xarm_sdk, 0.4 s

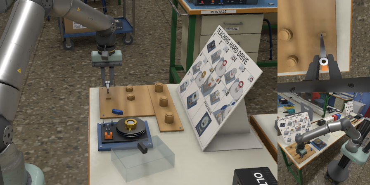R 586 -299 50, 0 0 -100, -1 100 0, 17. Camera -778 -271 712, 88 -10 -46, -11 -99 0
arm.set_servo_cartesian([585.9, -298.8, 50.2, -180.0, 0.1, -179.5])
arm.set_gripper_position(131)

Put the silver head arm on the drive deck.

arm.set_servo_cartesian([514.7, -295.9, 76.1, -179.9, 0.0, -179.4])
arm.set_gripper_position(79)
